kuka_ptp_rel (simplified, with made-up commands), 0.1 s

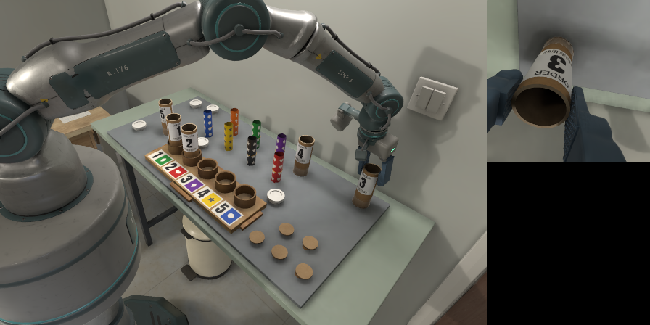R joints 13 64 59 9 44 -31, 795 -142 119, 24 6 -97, -22 98 1, 49. Torso joints 326. Base. Camera 191 -571 667, 35 69 -63, 90 -43 3

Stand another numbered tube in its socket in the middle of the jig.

PTP_REL {A1 -0.08, A2 -1.68, A3 1.41, A4 0.08, A5 0.06, A6 0.30}
GRIP(44.8)
